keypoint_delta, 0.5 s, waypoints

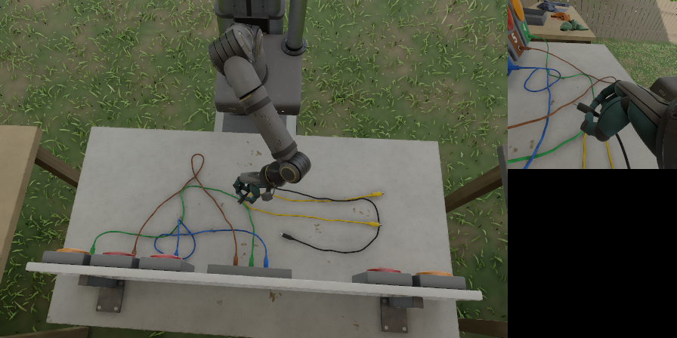R -66 1024 277, -25 83 -50, -76 15 64, 2, tips 15 28 90, 16 47 91, 6 38 53. Base. Camera 1120, -3 94 34, 100 4 0

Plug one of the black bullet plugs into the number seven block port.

R420523394550502497548496474t502515492i503485490m500500500
